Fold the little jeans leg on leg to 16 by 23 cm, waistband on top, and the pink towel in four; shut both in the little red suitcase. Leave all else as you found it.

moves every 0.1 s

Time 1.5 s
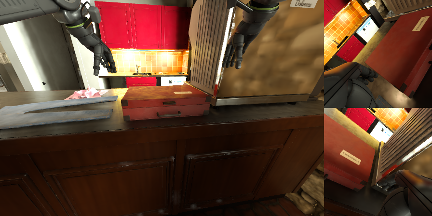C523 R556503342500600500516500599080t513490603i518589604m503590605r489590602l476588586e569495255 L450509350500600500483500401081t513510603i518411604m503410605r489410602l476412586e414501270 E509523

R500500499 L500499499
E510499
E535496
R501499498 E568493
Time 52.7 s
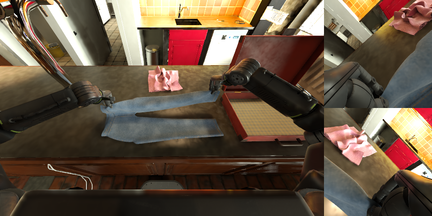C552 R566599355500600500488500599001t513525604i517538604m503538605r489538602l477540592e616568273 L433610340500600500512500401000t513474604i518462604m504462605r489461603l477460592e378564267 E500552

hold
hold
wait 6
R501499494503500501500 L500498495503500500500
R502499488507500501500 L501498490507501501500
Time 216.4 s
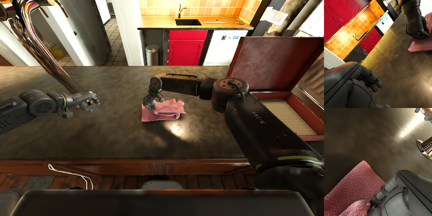C552 R485631349524597502403524493001t513524604i518538604m503537604r489538603l477540592e554563309 L415605334507598516459517411033t513483605i517438605m503438605r490438602l477436592e371551240 E500552

hold
hold
R500500499500500502500t506542476i496478486
R500500499499500504500t504534484i498488493m501498497r499506501l498505501
R499499499499500506500t501512497i500510502m500512501r499516501l497514501
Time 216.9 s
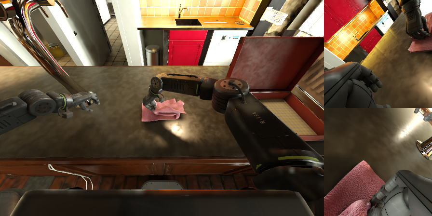C552 R485631349522597501403522493001t513524604i518538604m503538604r489539603l477541592e555563309 L415605334507598516459518411033t513483605i517438605m503438605r490438602l477436592e371551240 E500552

R500499499499500507500t500493500i501521501m500522502r499524501l500520500
R499499498500500507500t500489501i500521501m499523501r501516499
R499499498500500507500t500485501i499520498m500519499l501510499
R499499499500500507500t500493500i499509499m500508499r501505499l501507499
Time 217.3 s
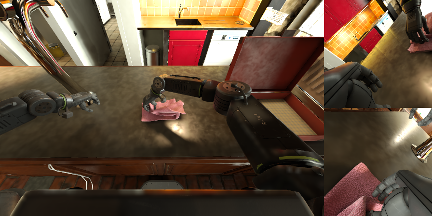C552 R484631349515599501401515493032t513517604i518561606m503562605r489559603l476560592e557565309 L415605334507598516459517411033t513483605i517438605m503438605r490438602l477436592e371551240 E500552

R499500499500500507500t500499500i499502500m500501500
R499500499499500507500
R498500498499500507500
R493501498499501506500
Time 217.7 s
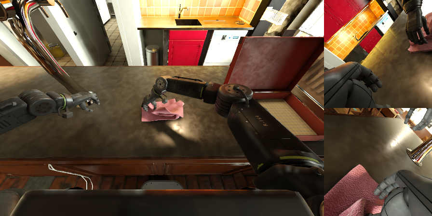C552 R483631349506600500400506493035t513516604i517563605m503563605r490563603l477565592e559568308 L415605334507598516459517411033t513483605i517438605m503438605r490438602l477436592e371551240 E500552

R486502498500503505500
R474502497500504505500e482503500
R465501496500505505500
R461499496500505505500
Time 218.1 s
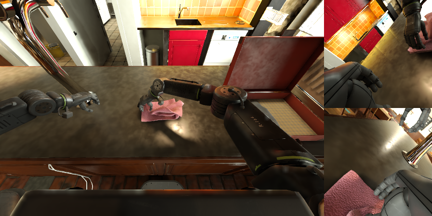C552 R475632348500600499400500497035t513515605i517563605m503563605r490563603l477565592e555569308 L415605334507598516459517411033t513483605i517438605m503438605r490438602l477436592e371551240 E500552

R463494496501505505500
R471481495501505505500
R480468495501505505500
R495460495500507504500
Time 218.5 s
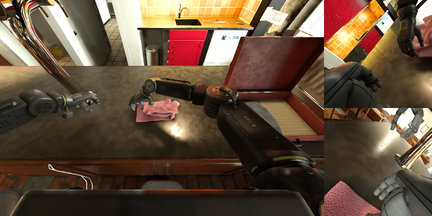C552 R464627347495600500400495503035t513516604i517563605m503563605r490563603l477565592e550568308 L415605334507598516459517411033t513483605i517438605m503438605r490438602l477436592e371551240 E500552

R508459495500509502500e520470506
R522460494500510501500
R531462494500510500500
R537467494500511500500
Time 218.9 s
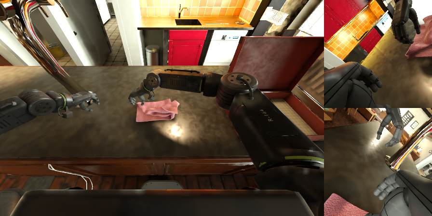C552 R468613346493600501401493514035t513516604i517563605m503563605r490563603l477565592e559557310 L415605334507598516459518411033t513483605i517438605m503438605r490438602l477436592e371551240 E500552

R541473495499511500500
R541483495499511500500e538480493
R540491495499511500500e537484491
R539497494500511500500e534487490
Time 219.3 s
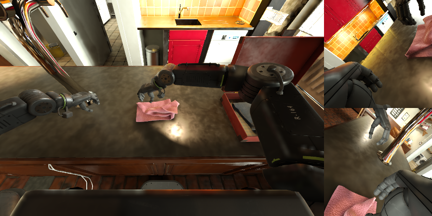C552 R481606344493600502404493527035t513516604i517563605m503563605r490563603l477565592e573549308 L415605334507598516459518411033t513483605i517438605m503438605r490438602l477436592e371551240 E500552

R539499494500511500500e534488488
R540500494500511500500
R541500494500511500500
R541500494500511501500
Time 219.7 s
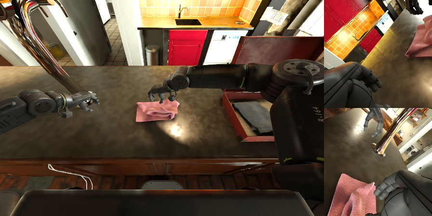C552 R495606343493600503409492540035t513516604i517563605m503563605r490563603l477565592e585545303 L415605334507598516459517411033t513483605i517438605m503438605r490438602l477436592e371551240 E500552

R542501494500511501500
R543502494500511501500
R544503494500511500500
R545504494500511500500e531500477
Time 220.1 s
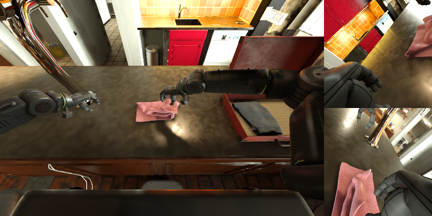C552 R509606341492600505415491552035t513516604i517563605m503563605r490563603l477565592e598545296 L415605334507598516459518411033t513483605i517438605m503438605r490438602l477436592e371551240 E500552

R546504494500511500500
R547505494500511500500
R547506494500511500500
R544507495500510500500
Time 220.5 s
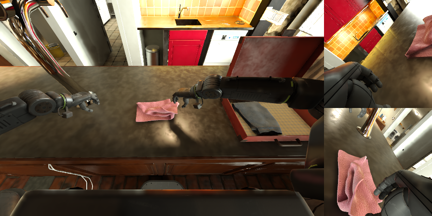C552 R525608340492600506423490563035t513516604i517563605m503563605r490563603l477565592e609547286 L415605334507598516459518411033t513483605i517438605m503438605r490438602l477436592e371551240 E500552

R539506495500509500500
R531505496500507500500
R523504497500505500500
R513503498500503500500
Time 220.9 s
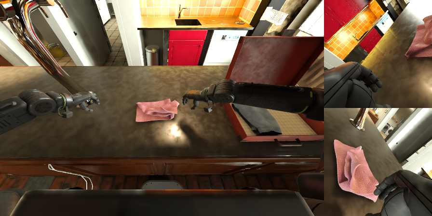C552 R536610339493599507429490569035t513516604i517563605m503563605r490563603l477565592e615549278 L415605334507598516459517411033t513483605i517438605m503438605r490438602l477436592e370551240 E500552

R506501498
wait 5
R500500499
hold
hold
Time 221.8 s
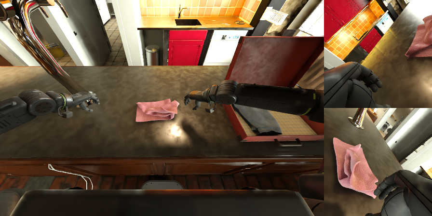C552 R538611338493600507430490570035t513516604i517563605m503563605r490563603l477565592e616549277 L415605334507598516459517411033t513483605i517438605m503438605r490438602l477436592e370551240 E500552

R497503496502500502500
R494506492505500505500
R490511488508500508500
R487514487510500510500
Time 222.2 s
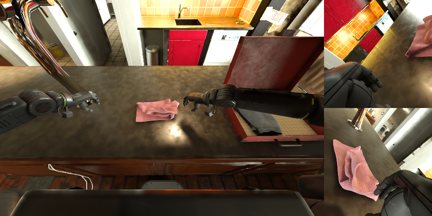C552 R536612337490599510430486570034t513516604i517563605m503563605r490563603l477565592e617552275 L415605334507598516459517411033t513483605i517438605m503438605r490438602l477436592e371551240 E500552

R485517487511500512500
R484518489512500512500
R484518492512500513500
R485518494512500512500
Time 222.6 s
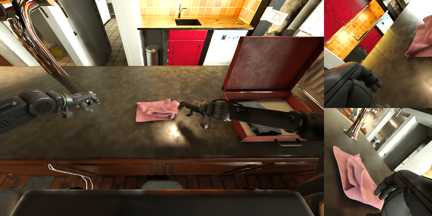C552 R530618334475594524434465566034t513516604i517563605m503563605r490563603l477565592e618563272 L415605334507598516459517411033t513483605i517438605m503438605r490438602l477436592e370551240 E500552

R485518496512500512500
R485518499511500511500
R485517503510500510500
R486516508509500508500
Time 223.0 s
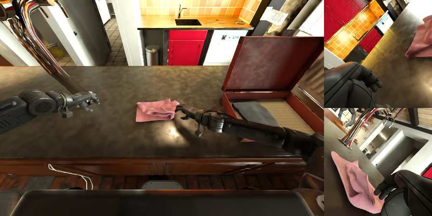C552 R524624334463586536439449561034t513516604i517563605m503563605r490563603l477565592e616578267 L415605334507598516459517411033t513483605i517438605m503438605r490438602l477436592e370551240 E500552

R486511510506500506500
R487506511
R489502509
R492500507
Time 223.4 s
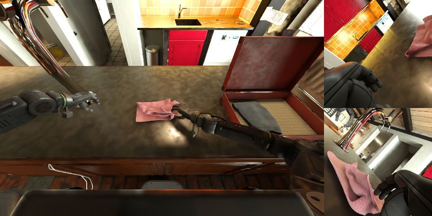C552 R519627338459582540442443558034t513516604i517563605m503563605r490563603l477565592e612586268 L415605334507598516459517411033t513483605i517438605m503438605r490438602l477436592e370551240 E500552

R495500504
hold
hold
hold
hold
